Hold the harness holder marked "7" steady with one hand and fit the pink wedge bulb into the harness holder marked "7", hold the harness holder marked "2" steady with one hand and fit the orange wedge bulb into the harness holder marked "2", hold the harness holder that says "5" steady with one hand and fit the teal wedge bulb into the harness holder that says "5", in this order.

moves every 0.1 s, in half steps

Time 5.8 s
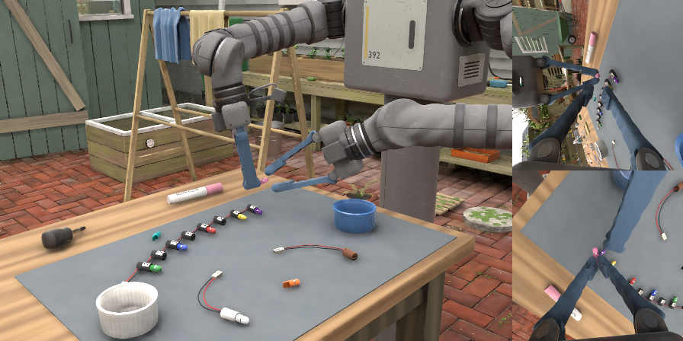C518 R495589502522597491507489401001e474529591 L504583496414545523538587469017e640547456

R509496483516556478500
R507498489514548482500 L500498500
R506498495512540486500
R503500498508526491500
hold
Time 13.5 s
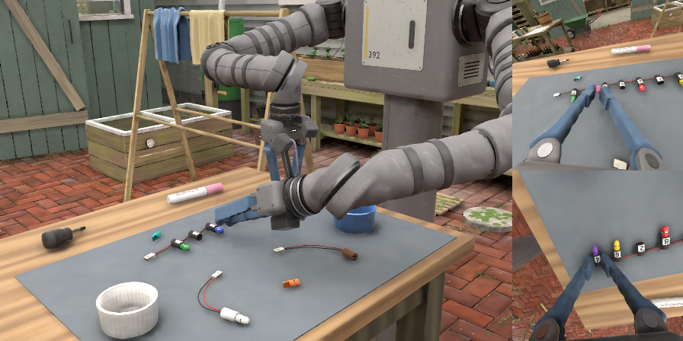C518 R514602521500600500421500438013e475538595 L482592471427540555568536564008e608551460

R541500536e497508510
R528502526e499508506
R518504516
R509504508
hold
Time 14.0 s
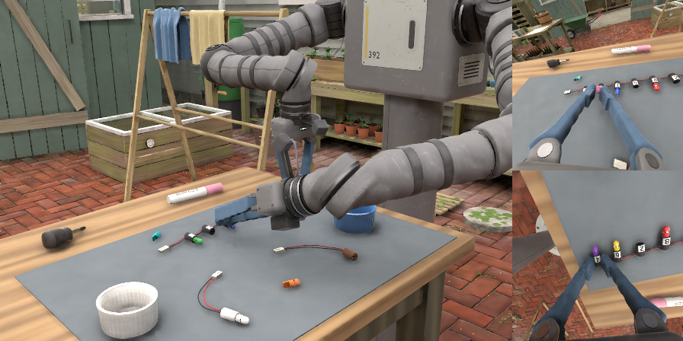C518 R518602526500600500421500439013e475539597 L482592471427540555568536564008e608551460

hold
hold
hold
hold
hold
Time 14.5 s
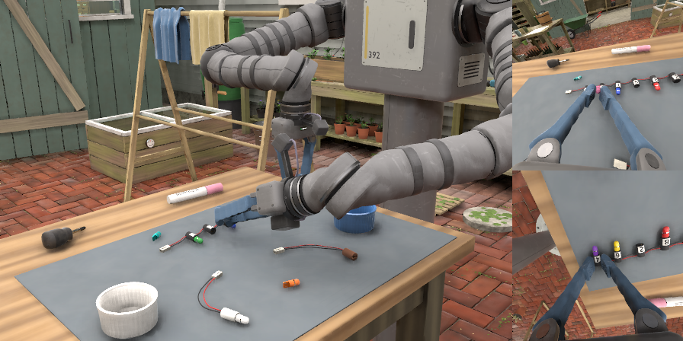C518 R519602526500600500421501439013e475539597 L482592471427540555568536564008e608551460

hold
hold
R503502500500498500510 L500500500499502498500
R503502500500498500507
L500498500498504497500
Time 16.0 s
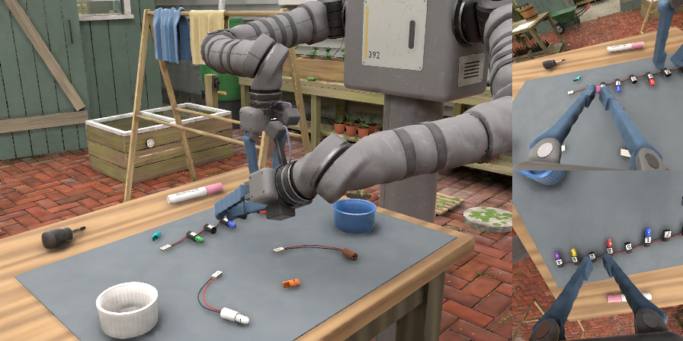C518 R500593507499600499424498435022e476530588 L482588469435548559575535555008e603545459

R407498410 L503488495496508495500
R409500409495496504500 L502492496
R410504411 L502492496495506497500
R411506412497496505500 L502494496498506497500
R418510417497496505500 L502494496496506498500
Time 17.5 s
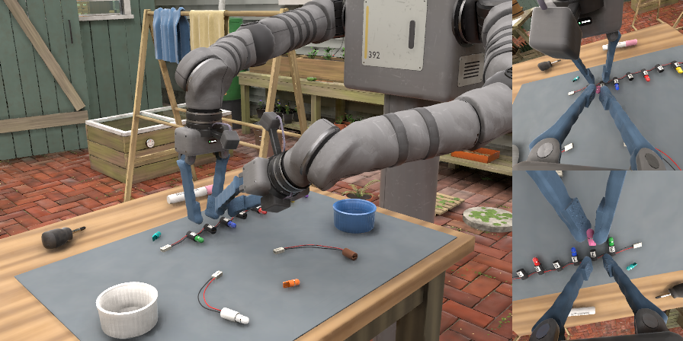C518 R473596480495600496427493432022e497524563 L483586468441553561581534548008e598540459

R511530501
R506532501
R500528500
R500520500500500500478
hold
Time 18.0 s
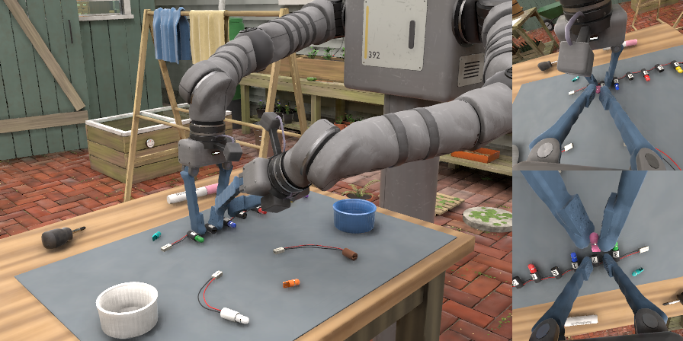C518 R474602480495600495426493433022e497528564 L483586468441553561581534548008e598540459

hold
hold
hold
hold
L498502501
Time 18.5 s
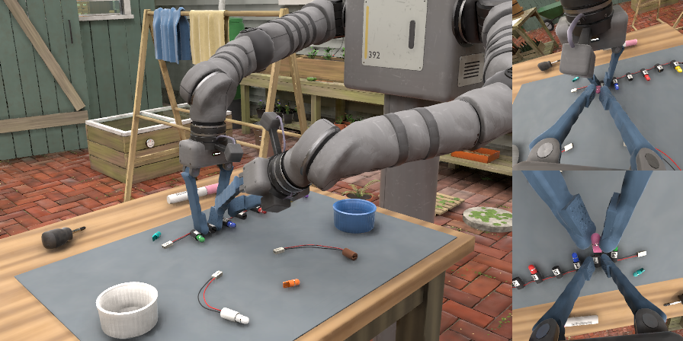C518 R474602480495600495426493433013e497528564 L483586468441553561581534548008e598540459

R499500498 L497512505
R499496498497500500500 L493524511
R498494497487500490500 L493530513
R500494497476500478500e448530556 L491530515500502500500
R500494497463498466500 L491526515
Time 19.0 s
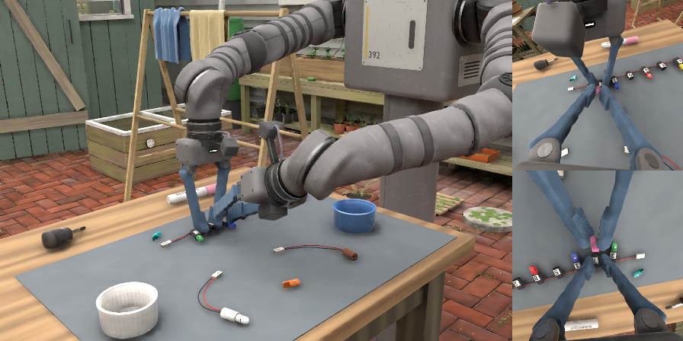C518 R474601480501599488426493433013e493529567 L482590470442553562581534547008e597542460

R502490499452498459500 L491522515
R499488498447498455500 L490518513
R500488500448498457500 L491514512
R499490498455498462500 L491512512
R499492498467498470500 L493508508
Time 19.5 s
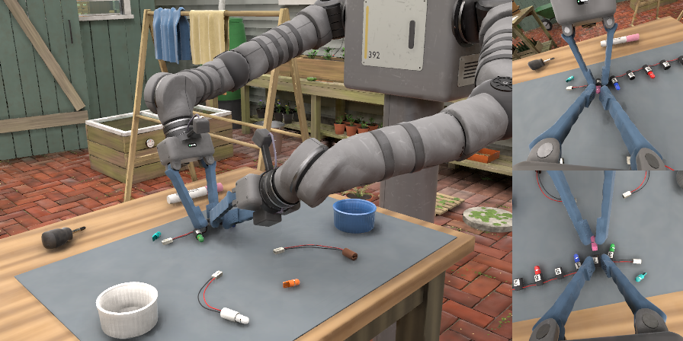C518 R475599479529585457425492435013e482542586 L480594473442553562581534547008e595544461

R499496498478500482500
R499498498 L498502501
hold
hold
hold
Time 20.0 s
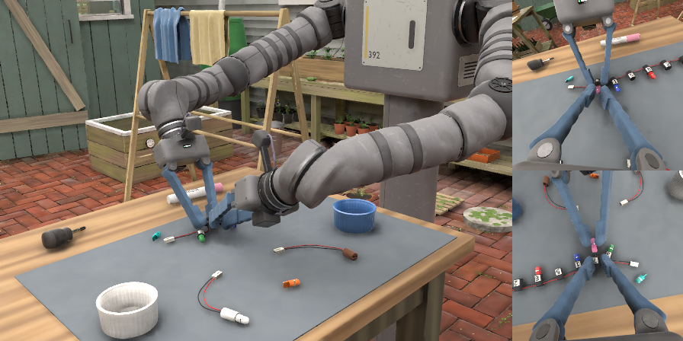C518 R474599479534580451424492435013e481546589 L480594473442553562581534547008e594544462

hold
hold
hold
hold
hold
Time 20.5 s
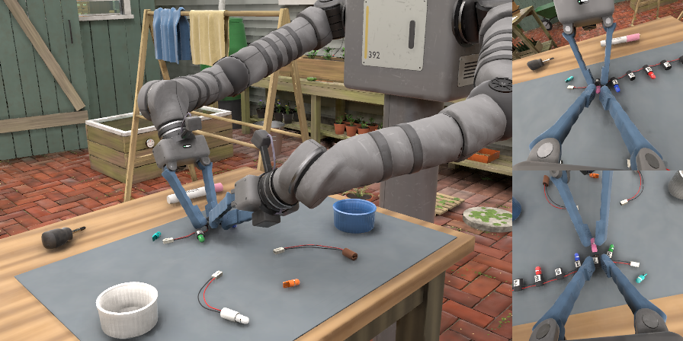C518 R474599479534580451424492435013e481546589 L480594473442553562581534547008e594544462

R500500500
hold
L498500501493506508500
L497498500484512515500
L496498501476516521500
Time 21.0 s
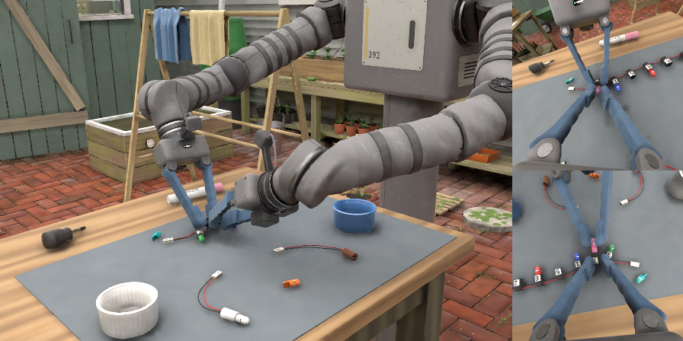C518 R474599479534581451424492435013e481546589 L479594473442553561581540542008e594544462

L496498501472518522500
L496500501472518522500
L496500501472518522500
L496498501473518524500
L496498501473518524500
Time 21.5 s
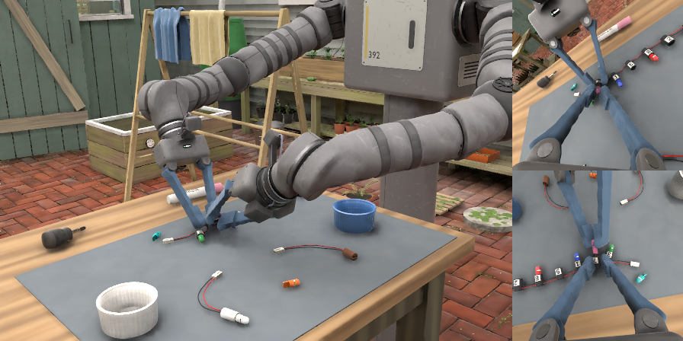C518 R474599479534580451424492435013e481546589 L478594473440556558577560522008e595544461

L498500501481514518500
L498500501
hold
hold
hold
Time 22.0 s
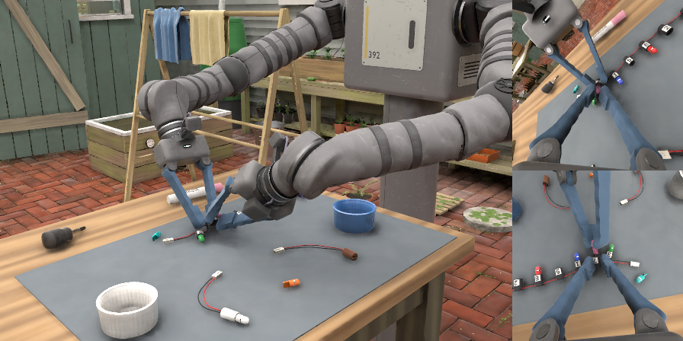C518 R474599479534581451424492435013e481546589 L478594473440556557574566514008e596545461

L498500501497504505500
L498500501493506511500
L498500501493506511500
hold
hold
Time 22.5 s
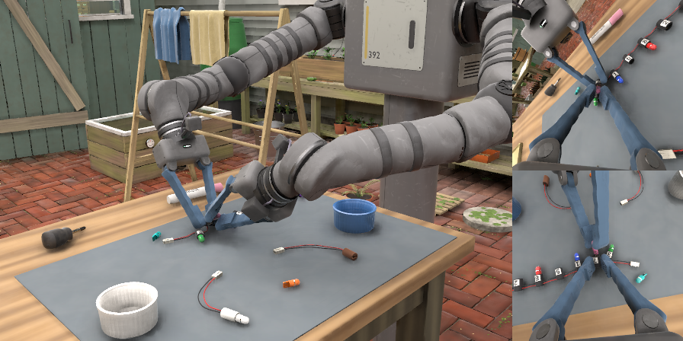C518 R474599479534580451424492435013e481546589 L478594473439555557571570509008e597545461

hold
hold
L500500503501504502500
L500502503
L498502504502504503500
L497504502
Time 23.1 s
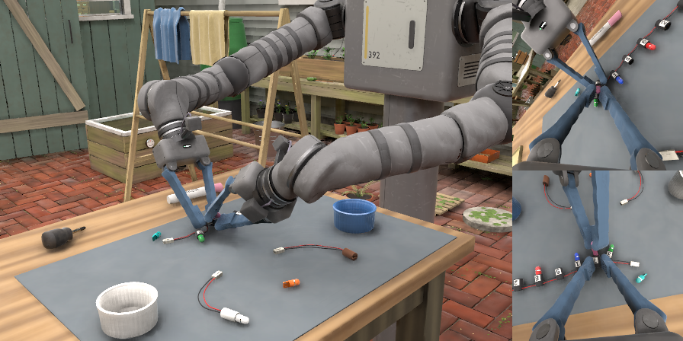C518 R474599479534581451424492435013e481546589 L478594474439553559570571509008e596546462

L497504502
R502500499 L495504504
R503498498 L497504505
R505496496 L497506505
R506494495 L496506508
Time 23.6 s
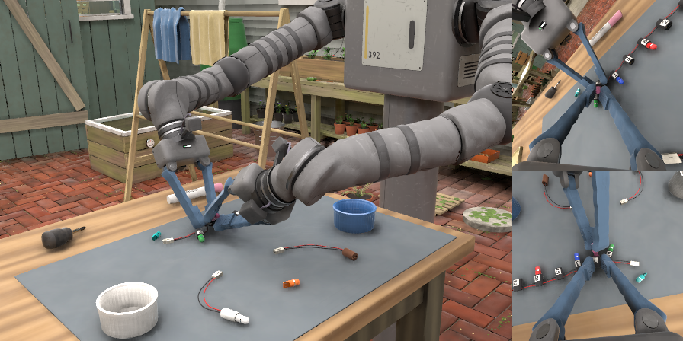C518 R474599479533581451424492436013e481546589 L477594474439553559570571509008e595546462

R508494494 L495506509
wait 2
R509492493499498498500 L495506509
R511490491 L496508511
L493510513
R513490490 L489514519
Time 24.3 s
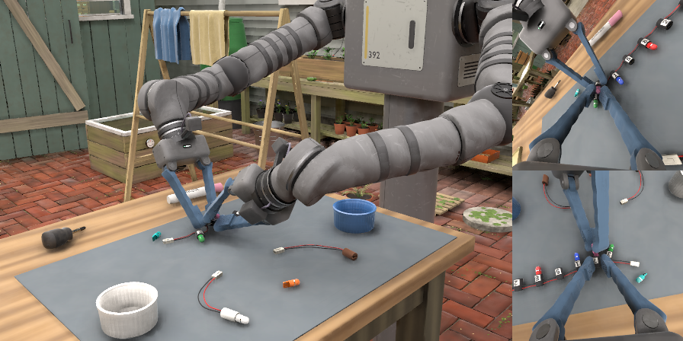C518 R474599479533581452424493435013e481546589 L477595475439553559570571509008e595546462

R513490490 L486514518
R513490490 L488514517
L491510515
hold
hold
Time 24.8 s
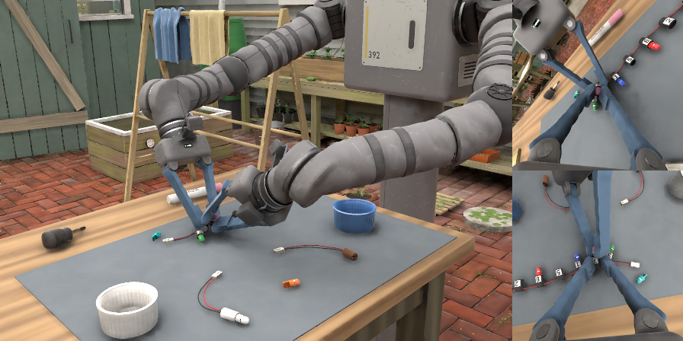C518 R475599479533581452424493435013e481545589 L476596476439553559570571509008e594547463

hold
hold
hold
hold
R505496496 L495506507
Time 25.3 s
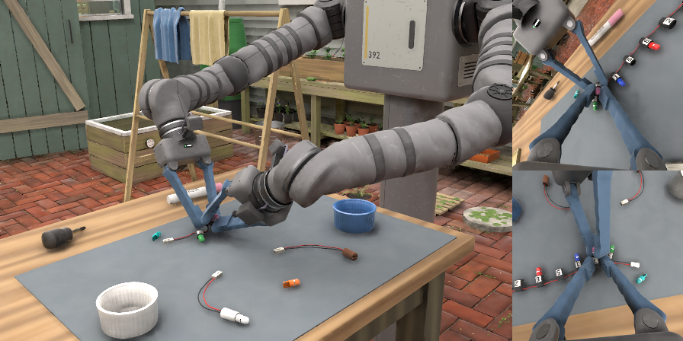C518 R475599479533581452424493435013e481545589 L476596476439553559570571509008e594547463

R500500500 L495504504
R497502502 L498502501
R497502502 L499498498
R497502502 L500498497
hold
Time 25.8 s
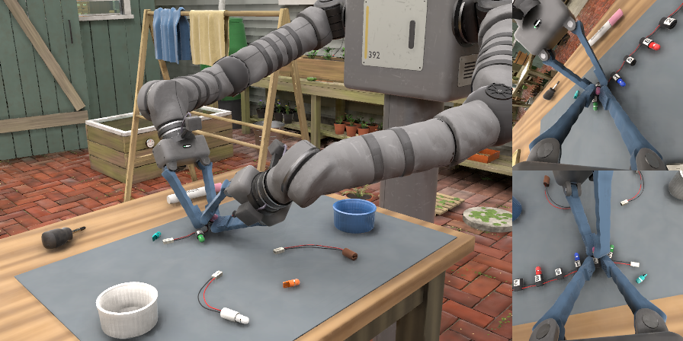C518 R474599479534580451424492435013e481546589 L476596476439553559570571509008e594547463

hold
L502498496
hold
hold
R498502501 L502500499
R500500500 L500500500500500500510
L500500500500500500509
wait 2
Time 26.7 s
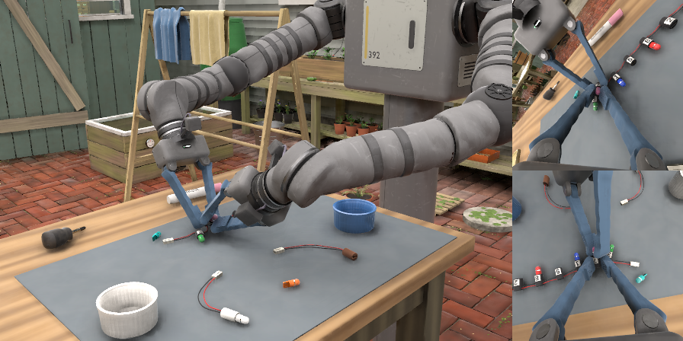C518 R474599479534580451424493435013e481546589 L476596476439553559570571509008e594547463

hold
hold
L503498498
L513488487
R500500500504500502500 L523478477499500498500
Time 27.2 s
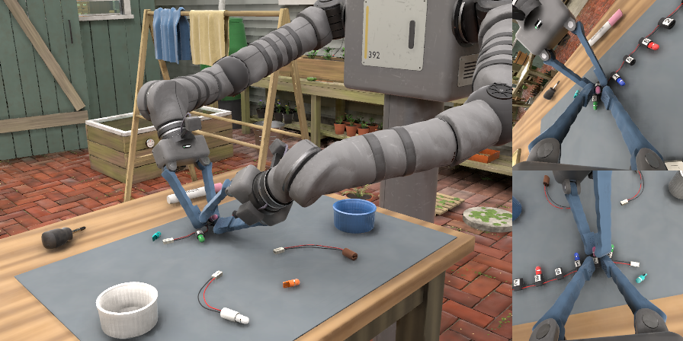C518 R474599479534580451424493435013e481546589 L477595475439553559570571509017e594547463

R500504500518500516500 L525468473501492489503
R501508502535502531500 L523464474507484477500
R501510502548502541500 L519462472510474464500
R498510504554502547500 L523462467513466455500
R495508504557502550500 L525464457513458449500
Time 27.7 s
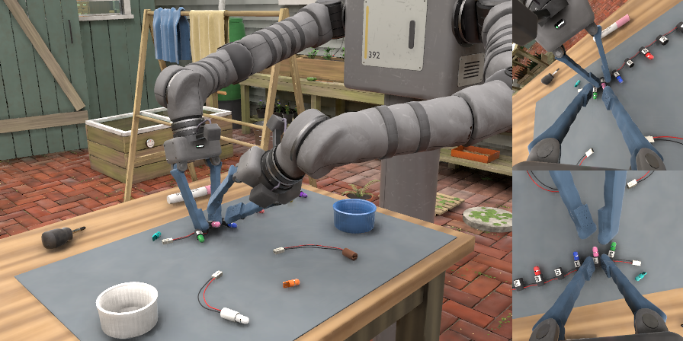C518 R475601479514596474425493434013e484536579 L481588469443562553581554523020e598539458

R495506504554502549500 L530468451514452446500
R496506501540502535500 L534476440514448446500
R496510501523502520510 L535484434514444446500
R496510501508500507507 L539490429512442447500
L539496426509440450500
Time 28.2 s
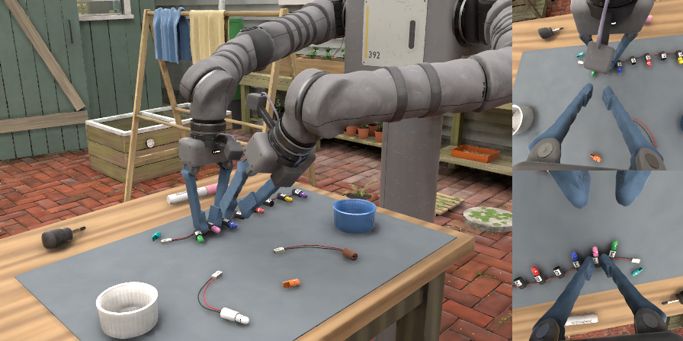C518 R474601480494600495426492433013e497527564 L489584457451578540579519558020e600528455

R498508501500500500500 L539502424509438453500
R498504501 L539508424506436455500
R500492500 L538514422504436456500
R501476502500502497500 L538516425504434459500
R504462499499514498500 L536518426500432462500
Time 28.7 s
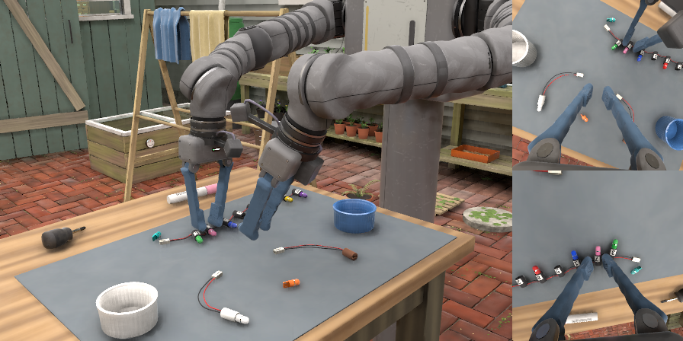C518 R474599480495600495426492434020e496526564 L497586441463590524547496588020e599520454

R512456499496530498500e486488508 L535522432499430463500
R528460493495546497497e486496511 L532524437497430467500
R545464490493560495500 L530528444495430468500
R569472484491568495500 L524528453493430472500
R586480481491576495500 L520530461490432475500
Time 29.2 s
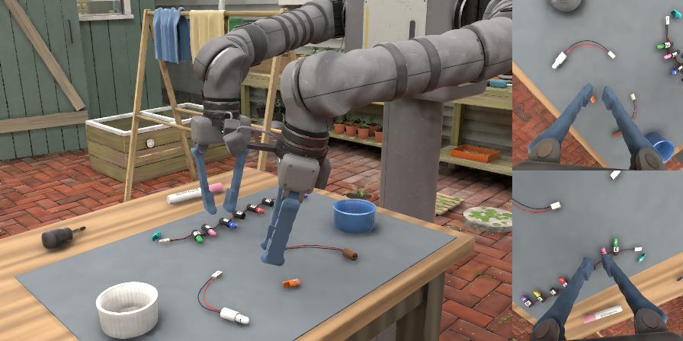C518 R482591478494600492407492465017e494525566 L503591429477597507497492600020e595517455

R598490479489578493500e506510498 L513528472490438480500
R600496478491578492500e512512493 L510526480490446485500
R589500481490574490500e513510490 L506520488491460489500
R572502485491570492500e511506491 L503514495494472492500
R550504489491562492500e505504496 L503508498496484495500
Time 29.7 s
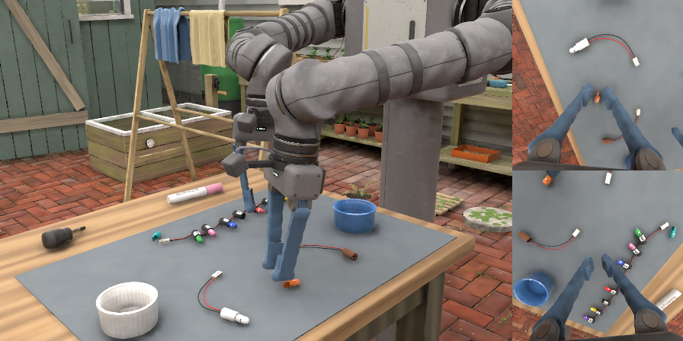C518 R500591474494599488402496518017e495527565 L505595426486599495465499594020e591517457

R531502494494550492500e503506498 L500504500
R515502496496534495500
hold
hold
hold
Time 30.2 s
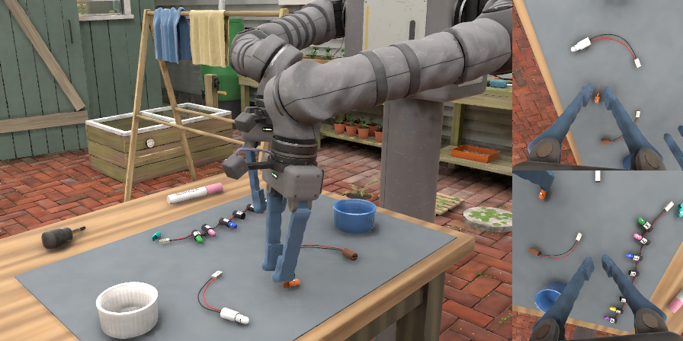C518 R503591473494599487407499536017e496528564 L505596426487599495463500593020e591517457

hold
hold
hold
hold
hold
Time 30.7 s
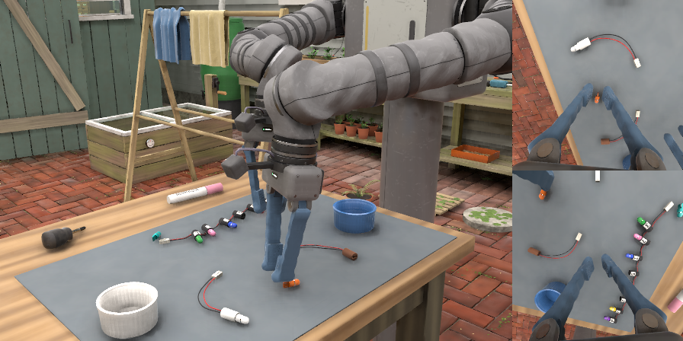C518 R503591473494599487407499536017e496528564 L505596426487599495463500593020e591517457

hold
hold
hold
hold
hold
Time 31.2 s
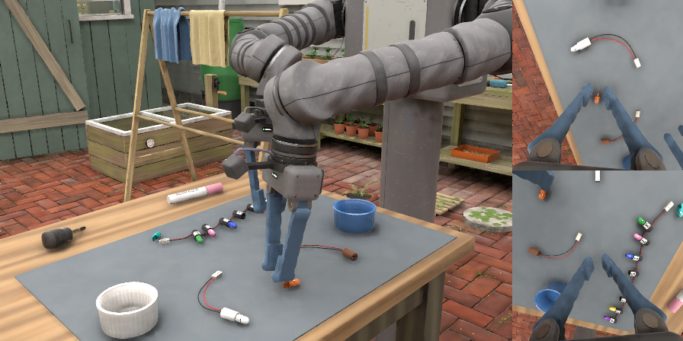C518 R503591473494599487407499536017e496528564 L505596426487599495463500593020e591517457

hold
L501512504500502500487
L501526507
L501534507
L501532504
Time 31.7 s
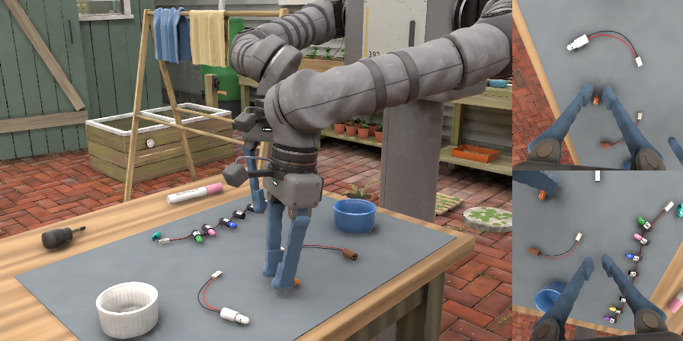C518 R503591473494599487407499536017e496528564 L505599427487599495464500593020e591518457

L500524503
L500516500
L500510500
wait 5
L500502500
L500504500
hold
hold
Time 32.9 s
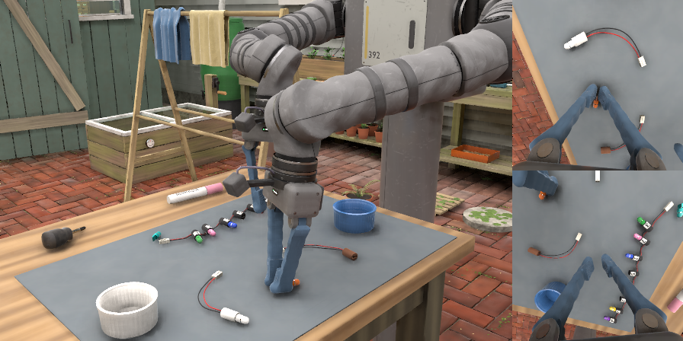C518 R503591473494599487407499536017e496528564 L505602427487599495464500593005e590520458

hold
R490500513 L501502502
R480500526 L501500502
R470500536 L504500502
R470500539
R468500540 L506500501
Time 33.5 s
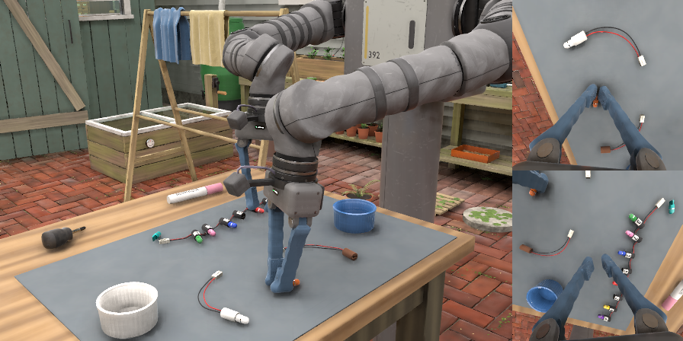C518 R499591478494599487407499536017e491528569 L505602427487599495464500593005e591520457

R468500540 L503500500500500500495
R468500540
R468500540 L501498502
R468500540 L501488502
R468500540 L500474503502498499500
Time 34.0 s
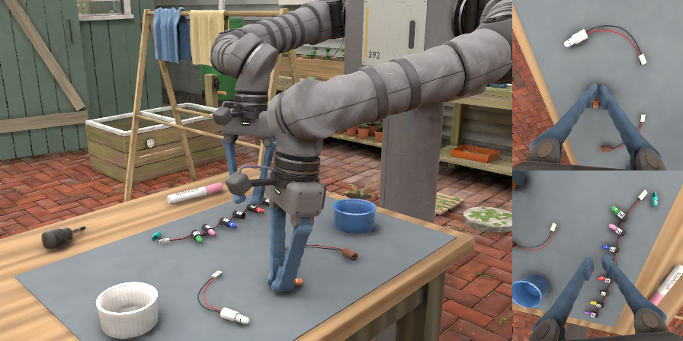C518 R492591486494599487407499536017e484529577 L506602427487599495464500593001e592520457

R470500539 L499460511502486499500
R470500539 L498450530500470497500
R468500540 L496454564500456497500
R468500540 L494462596500448497500
R468500537 L494478622502446499500e500472500
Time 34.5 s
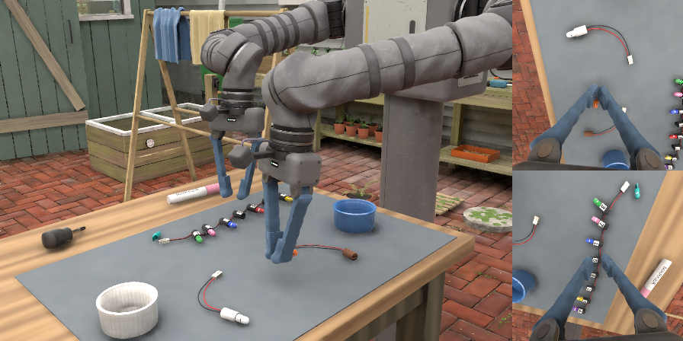C518 R486591494494599487407499536017e478529586 L505593435489599493446500584001e593514456

R471500535e480508536 L492492633502446499500e488482504
R473500531 L493504637502448499500
R475500530 L493516637502448499500
R478500527 L493526625500448500500
R481500525 L494536609500450500500
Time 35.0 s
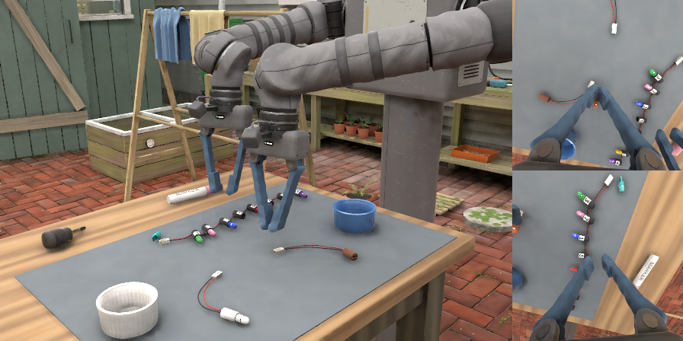C518 R480591501494599487407499536017e474530592 L503594463492599489419500558001e589513458

R482500522 L495542578500454500500
R486502518 L495542549500462500500
R490500513 L498534524500474500500
L500522510
L501512502
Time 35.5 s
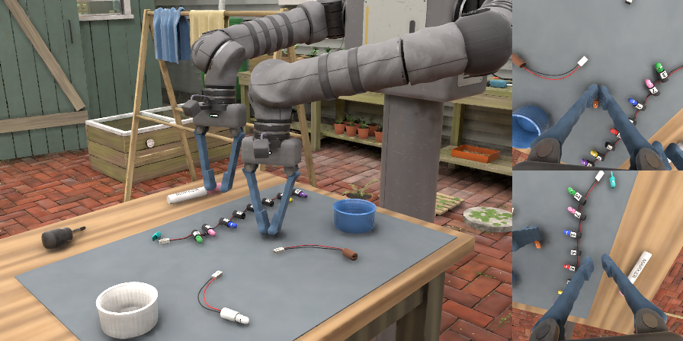C518 R478591504494599487407499536017e472530596 L503601473495599487407500537001e584518461

L500506500500498500510
L500502500500500500508
hold
hold
hold
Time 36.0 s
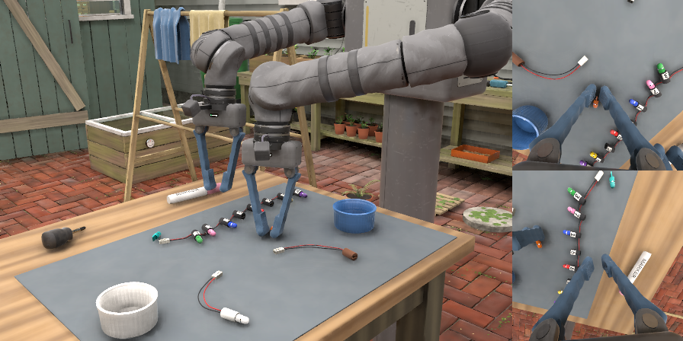C518 R478591504494599487407499536017e472530596 L503602473495599487407500536015e584518461

hold
L500498500
L500482500
L500466500
L500466500
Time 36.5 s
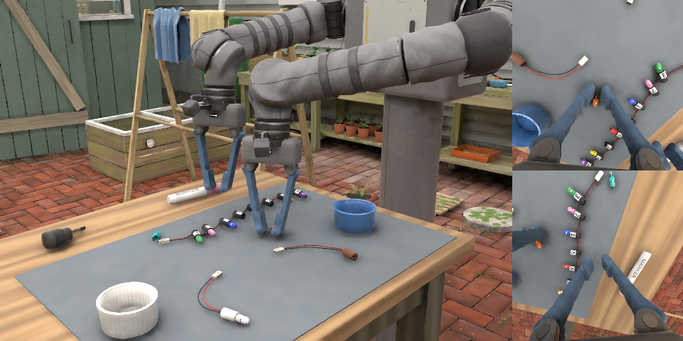C518 R478591504494599487407499536017e472530596 L503600473495599487407500536014e585517460

hold
hold
hold
hold
R500500500500500500503 L500498503509506511504
L502496509517514522500
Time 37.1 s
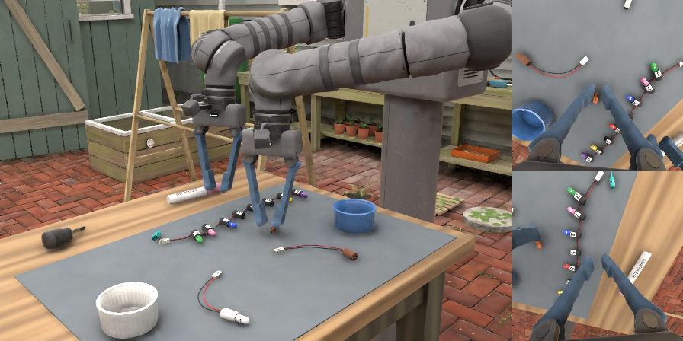C518 R478591504494599487407499536017e472530596 L502597474494599488407499537014e585516460

L508492519528522536500
R503500498 L513484533534526544500
R515498480 L521476547539530553500
R532496460500498500500 L528468559541532559500
R554494435 L536462569540534565500
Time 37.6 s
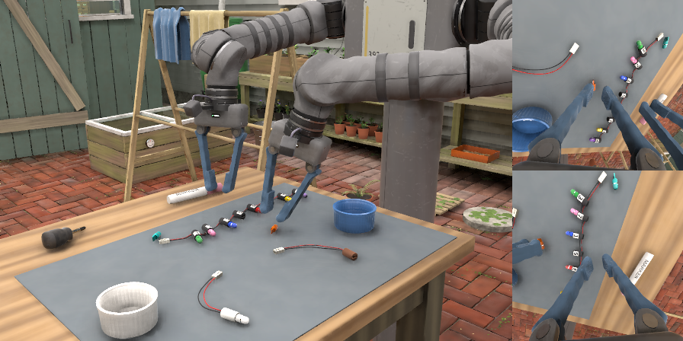C518 R479590502495599487407500536020e473529593 L505594481465593514421463548018e609525452

R570494417 L541456572540532568500
R577496407500498500500 L541456572539530569500
R580498402 L539456566536528569500
R577506404 L529464553533526565500
R573514412497498500500e577508417 L521470540530522561500
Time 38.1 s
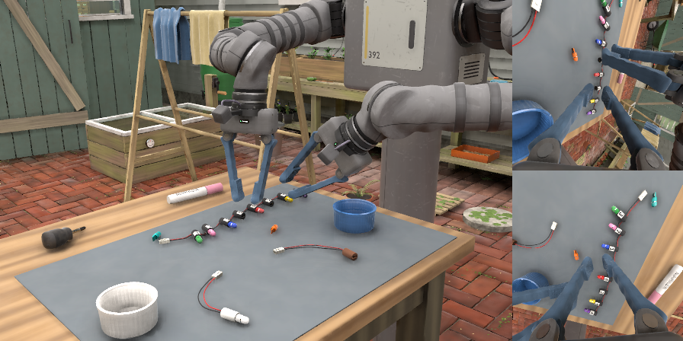C518 R494590484495599488406500535020e486527575 L513586495435561545459422547018e638538452

R557530430e568520437 L513480523525516552500
R540538451 L507486512519510541500
R522532473 L501492504512506529500
L500496503507502515500
hold
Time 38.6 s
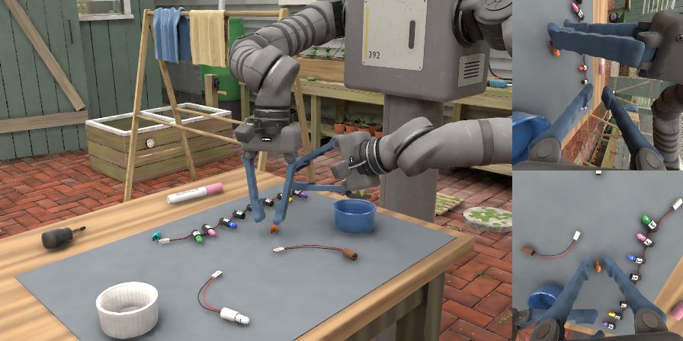C518 R503596474496599487406500534020e496531565 L515583498426536557485409539018e646548457

R500502500
hold
hold
R500514497502500499488
R501526494503498500500
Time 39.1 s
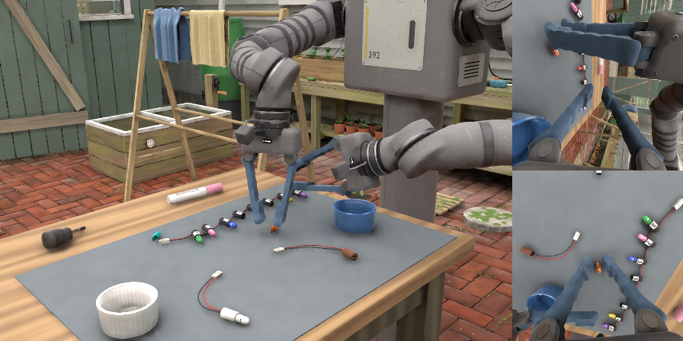C518 R503597474496599487406500534020e496531566 L515583498426536557485409538018e646548457

R502534496
R500530497
R500522500
R500516500
R500510500
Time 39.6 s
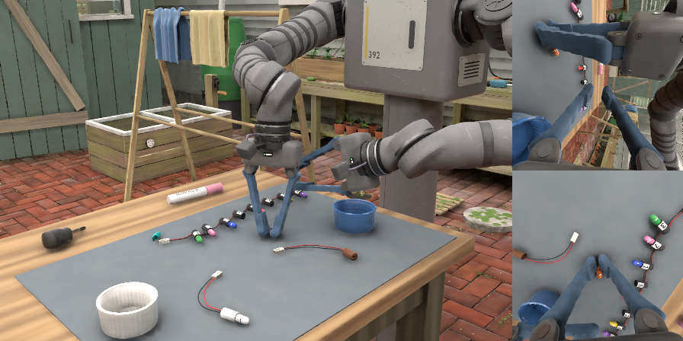C518 R503602473495599488406500533006e498534564 L515583498426536557485409538018e646548457

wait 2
R500502500
R500500500
R500500503
R501500504
hold
R502500503500500500494
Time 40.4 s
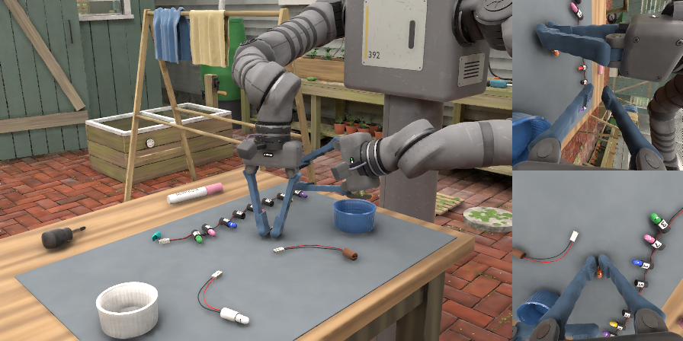C518 R503602474495599487406500533006e498534565 L515583498426536557485409538018e646548457

hold
hold
hold
hold
hold
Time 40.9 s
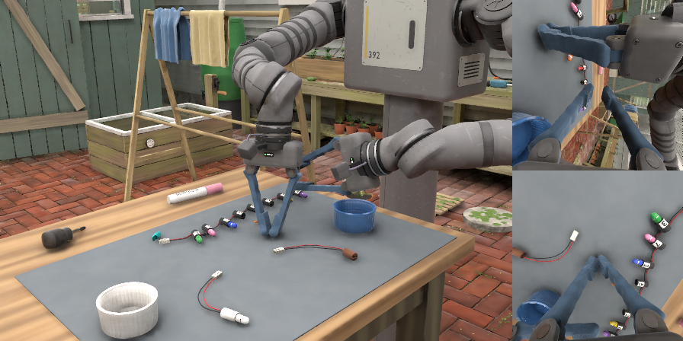C518 R503602474495599487406500533000e497534565 L515583498426536557485409538018e646548457

R498498501
R500488500 L498502494
R500478500499504498500 L494502489
R500470500496514498500 L493502485
R500468503492530496500e480484513 L493502485
